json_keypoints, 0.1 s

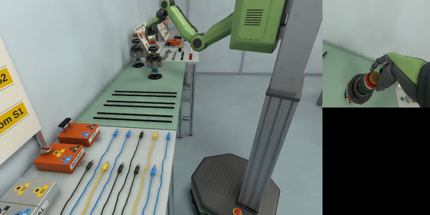R 665 -103 1054, 0 0 -100, 99 15 0, 15, tips -5 25 125, 34 66 125, 6 45 70, -10 42 62. Base. Camera -124 899 1303, 51 -69 -51, -82 -58 -4
{"arm": {"points": [664.8, -103.5, 1174.5, 647.6, -106.0, 1054.5, 682.4, -100.8, 1054.5], "thumb": [-4.7, 25.3, 124.6], "index": [34.2, 66.3, 125.4], "middle": [6.1, 44.5, 69.6], "ring": [-9.8, 41.8, 61.6]}, "base": [0.0, 0.0, 0.000]}

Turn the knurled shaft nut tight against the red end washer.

{"arm": {"points": [664.8, -103.4, 1174.6, 655.1, -104.9, 1054.6, 674.9, -102.0, 1054.6], "thumb": [1.3, 36.3, 124.6], "index": [28.7, 55.9, 123.9], "middle": [6.1, 44.5, 68.8], "ring": [-9.8, 41.8, 61.2]}}
